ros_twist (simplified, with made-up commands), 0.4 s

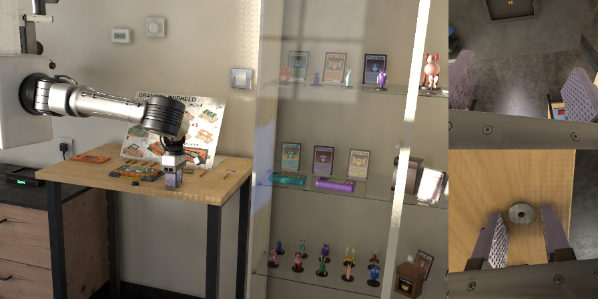R 370 -418 17, 0 0 -100, -95 -31 0, 38. L 412 443 262, 0 0 -100, 0 -100 0, 94. Base. Camera -774 -1432 527, 79 56 -25, 58 -81 3

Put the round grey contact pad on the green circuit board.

right_twist: {linear: {x: 0.000, y: 0.000, z: -0.007}, angular: {x: 0.00, y: 0.00, z: 0.00}}
right_gripper: {position: 0.022}
left_twist: {linear: {x: 0.000, y: 0.000, z: 0.000}, angular: {x: 0.00, y: 0.00, z: 0.00}}
left_gripper: {position: 0.094}
cmd_vel: {linear: {x: 0.000, y: 0.000}, angular: {z: 0.000}}
